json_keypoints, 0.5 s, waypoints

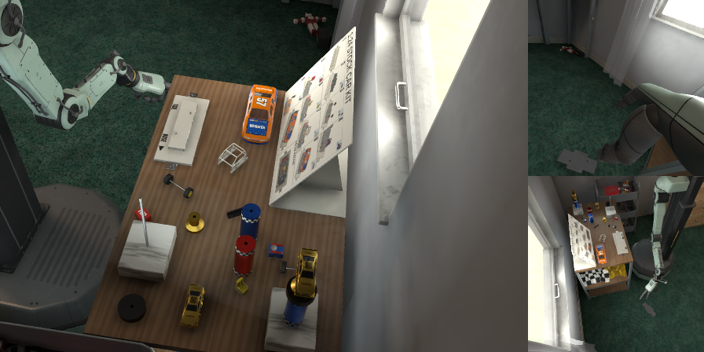R 194 577 454, -11 23 -97, 90 43 0, 115, tips 23 7 149, 28 122 150, 6 183 122, -12 31 98. Camera 760 -844 1850, -5 63 -77, 98 18 9
{"arm": {"points": [207.4, 548.6, 569.5, 132.6, 547.7, 453.9, 254.8, 605.6, 453.4], "thumb": [23.0, 6.6, 149.0], "index": [27.8, 122.1, 150.1], "middle": [5.7, 183.2, 122.2], "ring": [-11.5, 30.8, 98.3]}}

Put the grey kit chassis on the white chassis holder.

{"arm": {"points": [207.1, 548.8, 474.3, 132.6, 548.0, 358.7, 254.2, 605.7, 358.2], "thumb": [23.1, 7.3, 148.9], "index": [27.8, 124.2, 149.3], "middle": [5.7, 183.3, 122.1], "ring": [-11.5, 31.4, 92.7]}}
